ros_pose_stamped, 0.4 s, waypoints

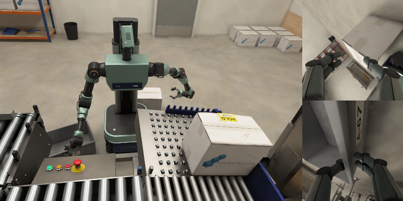R 289 -517 157, -22 -53 -82, 84 33 -43, 10, tips 0 -15 146, 12 12 147, -12 12 147. L -294 495 309, -67 -62 -41, 69 -32 -64, 53, tips 0 35 146, 12 -35 146, -12 -35 147. Camera 1452 -63 1613, -77 15 -62, 14 99 7
right_pose: {position: {x: 0.2895, y: -0.5173, z: 0.1570}, orientation: {x: 0.500, y: 0.813, z: -0.296, w: 0.048}}
right_gripper: {position: 0.0100}
right_thumb: {thumb_x: 0.0000, thumb_y: -0.0148, thumb_z: 0.1459}
right_index: {index_x: 0.0115, index_y: 0.0122, index_z: 0.1469}
right_middle: {middle_x: -0.0115, middle_y: 0.0125, middle_z: 0.1466}
left_pose: {position: {x: -0.2936, y: 0.4947, z: 0.3085}, orientation: {x: -0.604, y: -0.583, z: 0.543, w: 0.009}}
left_gripper: {position: 0.0526}
left_thumb: {thumb_x: 0.0000, thumb_y: 0.0352, thumb_z: 0.1457}
left_index: {index_x: 0.0115, index_y: -0.0345, index_z: 0.1465}
left_middle: {middle_x: -0.0115, middle_y: -0.0345, middle_z: 0.1468}

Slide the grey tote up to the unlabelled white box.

right_pose: {position: {x: 0.2901, y: -0.5170, z: 0.1569}, orientation: {x: 0.500, y: 0.813, z: -0.296, w: 0.048}}
right_gripper: {position: 0.0039}
right_thumb: {thumb_x: 0.0000, thumb_y: -0.0165, thumb_z: 0.1457}
right_index: {index_x: 0.0115, index_y: 0.0044, index_z: 0.1469}
right_middle: {middle_x: -0.0115, middle_y: 0.0061, middle_z: 0.1466}
left_pose: {position: {x: -0.2936, y: 0.4946, z: 0.3086}, orientation: {x: -0.604, y: -0.583, z: 0.543, w: 0.009}}
left_gripper: {position: 0.0527}
left_thumb: {thumb_x: 0.0000, thumb_y: 0.0359, thumb_z: 0.1458}
left_index: {index_x: 0.0115, index_y: -0.0347, index_z: 0.1465}
left_middle: {middle_x: -0.0115, middle_y: -0.0349, middle_z: 0.1468}
